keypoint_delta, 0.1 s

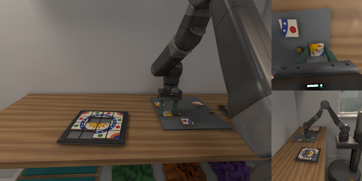R 173 360 680, 0 100 -1, -100 0 -9, 57. Base. Camera 387, 1 34 94, 100 -3 0

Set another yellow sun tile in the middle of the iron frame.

R500500500480499498518500501
